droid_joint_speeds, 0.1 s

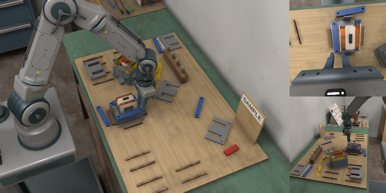R joints -19 25 -29 118 16 47 -21, 466 -40 96, -10 1 -99, -1 100 1, 23. Torso joints 457. Base. Camera 143 -849 1138, 25 61 -76, 92 -39 -1

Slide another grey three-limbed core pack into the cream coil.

[0.03, 0.00, 0.43, -0.29, -0.08, -0.03, -0.85, 0.79, -0.001, 0.000, 0.000, 0.00]
